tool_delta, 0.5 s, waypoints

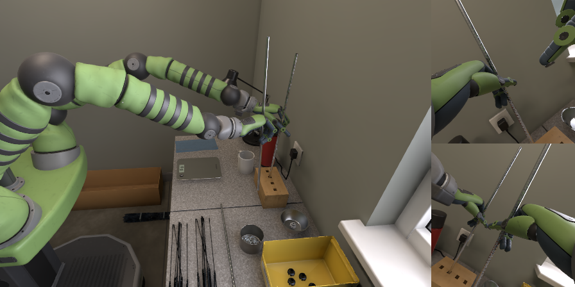R 181 455 706, 56 79 27, 76 -61 21, 0, tips 55 67 136, 17 27 119, 5 28 118. L 266 498 828, 53 83 -17, -82 55 15, 0, tips 53 -70 136, 18 -27 121, 5 -28 118. Camera 811, 1 55 83, 100 -1 0

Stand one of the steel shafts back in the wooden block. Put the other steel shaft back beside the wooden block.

R500500500t491514496i499498498m500500500 L493526538501501500500t491482492i498504497m500499500
